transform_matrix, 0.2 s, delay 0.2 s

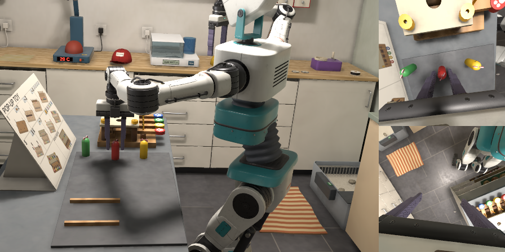R 346 -372 312, 0 0 -100, 0 100 0, 128. L 404 333 59, 0 0 -100, -84 -55 0, 39. Base. Camera -463 1535 693, 41 -84 -35, -89 -46 7
right matrix: -1.000 0.000 -0.001 0.346 0.000 1.000 0.000 -0.372 0.001 0.000 -1.000 0.312; gripper: 0.128
left matrix: 0.547 -0.837 -0.002 0.404 -0.837 -0.547 -0.001 0.333 0.000 0.002 -1.000 0.059; gripper: 0.039
base: 0.000 0.000 0.000

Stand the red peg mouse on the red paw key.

left matrix: 0.540 -0.842 -0.002 0.404 -0.842 -0.540 -0.001 0.333 0.000 0.002 -1.000 0.063; gripper: 0.000
